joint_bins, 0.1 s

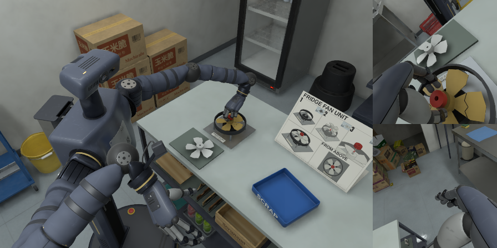R joints 148 68 -105 126 -100 97 -39, 470 -303 1320, 67 35 -66, 33 -93 -16, 96, tips 15 -12 123, 21 106 124, 4 106 125, -13 107 122, -28 104 102. L joints 81 54 -104 36 126 -103 -145, 480 520 906, 0 0 -100, 58 82 0, 37, tips 15 -21 125, 24 -73 125, 6 -73 126, -10 -40 66, -21 -39 60. Torso joints 726. Base. Camera 551 -647 1961, -19 70 -69, 97 23 -4

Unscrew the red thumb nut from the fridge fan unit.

128 128 128 128 128 128 128 255 128 128 128 128 128 128 128 128 128 128 128 128 128 128 128 128 129 128 128 128 128 128 71 128 127 128 128 129 128 128 129 128 128 128 128 128 128 128 128 128 128 128
